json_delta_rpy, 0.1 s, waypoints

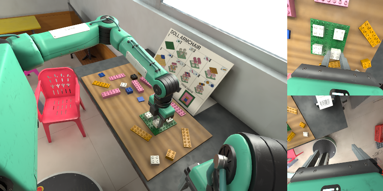R 442 -335 268, 0 0 -100, 0 -100 0, 110. L 568 32 55, 0 1 -100, 17 -98 -1, 31. Base. Camera 288 -346 642, 34 64 -69, 92 -39 8

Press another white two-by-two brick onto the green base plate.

{"right": {"position": {"x": 0.2, "y": -0.3, "z": -0.1}, "rotation": {"roll": -0.1, "pitch": 0.0, "yaw": 0.0}}, "left": {"position": {"x": -0.4, "y": 0.1, "z": -6.0}, "grip": 0.19}, "base": {"forward": -0.3, "left": 0.3, "turn_left": 0.0}}
